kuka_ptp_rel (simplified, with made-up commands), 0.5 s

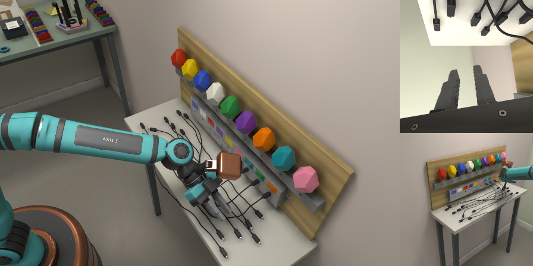R joints 3 8 103 -64 44 80, 837 -187 937, 52 -66 -55, 74 67 -11, 22. Camera 682 -624 1761, 13 68 -72, 98 -18 0

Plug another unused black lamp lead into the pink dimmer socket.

PTP_REL {A1 -1.84, A2 3.27, A3 1.16, A4 -1.47, A5 8.84, A6 17.32}
